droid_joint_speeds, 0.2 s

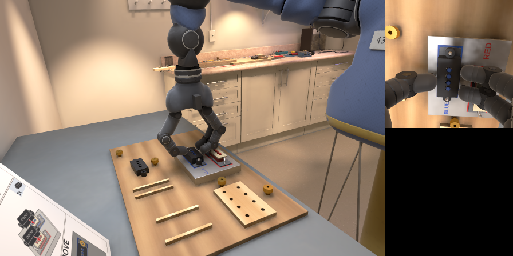R joints 116 40 -117 131 -70 8 -6, 579 -180 49, 1 0 -100, -100 -6 -1, 30, tips 0 -27 159, 15 25 161, -15 25 161. Torso joints 609. Camera 749 333 319, -30 -89 -36, -94 34 -6

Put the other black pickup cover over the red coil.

[0.03, 0.00, 0.02, 0.00, -0.02, 0.04, 0.00, 0.81, 0.000, 0.006, 0.000, 0.000, 0.002, -0.005, 0.000, 0.000, 0.000, 0.000]
